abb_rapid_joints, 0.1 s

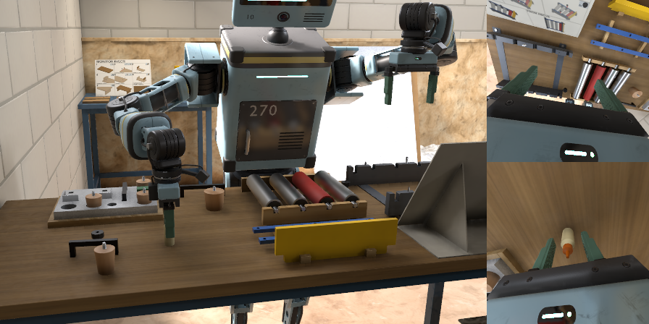R joints 86 50 -70 76 75 -88 -67, 556 -394 895, 0 0 -100, 100 0 0, 50. L joints 131 42 -90 90 107 -105 50, 500 244 1185, 0 1 -100, 0 -100 -1, 110. Torso joints 465. Base. Camera 1656 -442 1363, -94 20 -27, 20 98 1
T_ROB_R: MoveAbsJ [85.8,49.9,-69.9,75.5,75.4,-88.4,-66.9], vmax, fine, tool0;
T_ROB_R: g_MoveTo 50.1;
T_ROB_L: MoveAbsJ [131.2,41.7,-89.7,89.9,106.8,-105.4,50.4], vmax, fine, tool0;
T_ROB_L: g_MoveTo 110.0;
Set_torso [464.9];
Set_base [0.0,0.0,0.0];

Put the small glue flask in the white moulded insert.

T_ROB_R: g_MoveTo 18.1;
